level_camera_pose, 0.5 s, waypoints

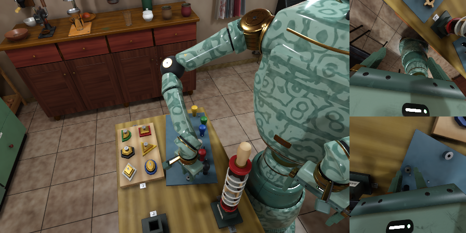R 11 765 436, 0 100 1, -62 -1 79, 31. L 325 590 242, -3 100 -2, -63 0 78, 110. Base. Camera 810, -4 70 71, 100 6 0
R503691359500600501438499579031 L581648311497600498437500578110 B500500500

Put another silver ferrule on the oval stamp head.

R503696359
